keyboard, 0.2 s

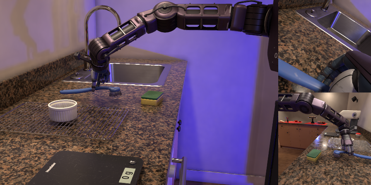R -174 324 1168, -22 98 3, 12 0 99, 12, tips 12 27 104, 20 52 105, 5 52 105, -8 34 51, -17 33 46. Camera 376, 0 28 96, 100 -1 0

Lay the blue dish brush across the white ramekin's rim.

> a2 r39 s7 q2 j1 x12 ring 0 0 -2 little 0 0 -1
